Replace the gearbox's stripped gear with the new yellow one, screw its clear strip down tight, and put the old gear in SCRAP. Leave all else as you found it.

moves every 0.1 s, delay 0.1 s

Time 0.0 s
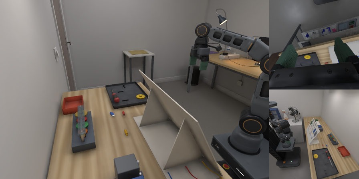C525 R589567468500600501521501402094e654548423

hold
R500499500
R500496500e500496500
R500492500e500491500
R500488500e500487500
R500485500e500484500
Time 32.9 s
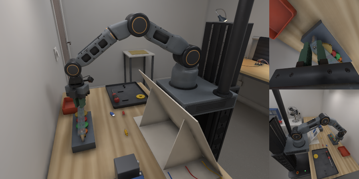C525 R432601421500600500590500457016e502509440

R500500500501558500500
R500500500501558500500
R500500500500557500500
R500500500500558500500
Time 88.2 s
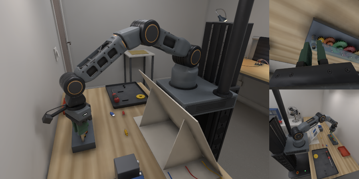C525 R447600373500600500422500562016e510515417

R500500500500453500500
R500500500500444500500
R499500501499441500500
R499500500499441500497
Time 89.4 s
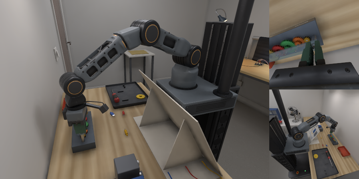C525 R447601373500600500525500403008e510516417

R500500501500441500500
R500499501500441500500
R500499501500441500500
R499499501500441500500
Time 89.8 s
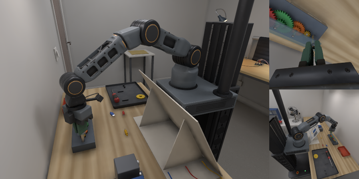C525 R447600373500600500591500460008e510515417

R499499501500441499500
R499499501500441499500
R499499501499441500500
R499499501499442500500
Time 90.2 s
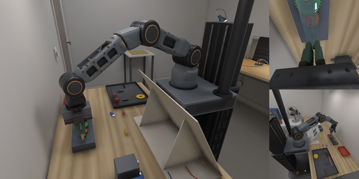C525 R447600373500600500583500556008e510516417

R499499501500442500500
R499499501500441500500
R499499501499445500500
R499499501499467501500
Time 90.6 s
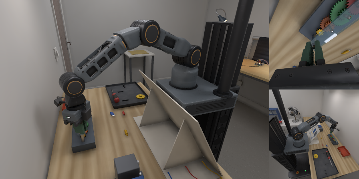C525 R447600373500600500520500598008e510516417

R499499501500488501500
hold
hold
R499499501500501500508
R499499501500506500500
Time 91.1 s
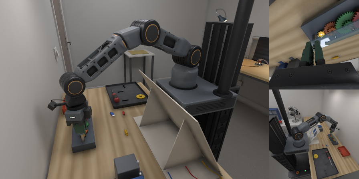C525 R447600373500600500499500600008e510515417

R499499501500526500500
R499499501501547500500
R500499500501557500500
R501501499501558500500
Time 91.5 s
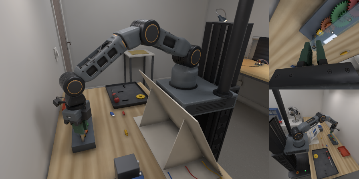C525 R447600373500600500546500589016e510516417

R500500500500558501500
R500500501500558501500
R500500500500557500500
R500500500501557500500
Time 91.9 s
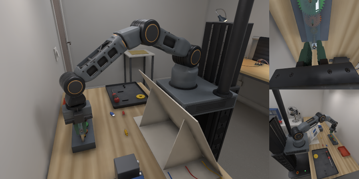C525 R447600373500600500598500521016e510515417

R500500500501558500500
R500500500500557500500
R500500500500558500500
R500500500500558500500
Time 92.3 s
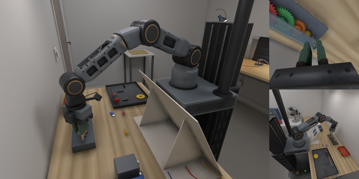C525 R447600373500600500579500438016e510516417

R500500500500558500500
R500499500500553500500
R500500500500533500500
R500500500500512500500
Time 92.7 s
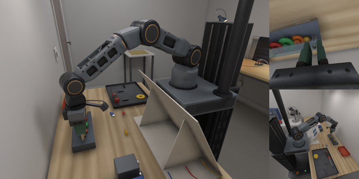C525 R447600373500600500516500401016e510515417

hold
hold
R500500500500499500484
R500500500500495500500
R500500500500475500500
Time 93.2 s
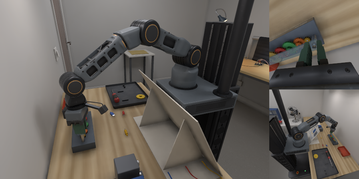C525 R447600373500600500506500400016e510515417

R500499500500453500500
R500499500500444500500
R500499501500444500500
R500499501499442500500
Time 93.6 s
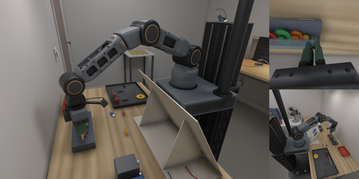C525 R447600373500600500560500420008e510516417

R500499501500443500500
R500499501500443500500
R500499501500443500500
R500499501500444500500
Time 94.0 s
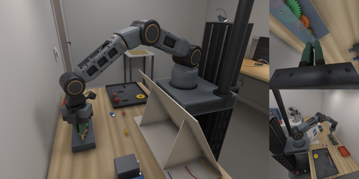C525 R447600373500600500600500497008e510515417

R500500500500443500500
R499500500500443499500
R500500500500443500500
R499500500499443500500
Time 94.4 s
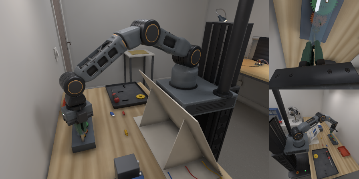C525 R447600373500600501559499581008e510515417

R499499500499446500500
R499500500500467500500
R499500500500488500500
hold
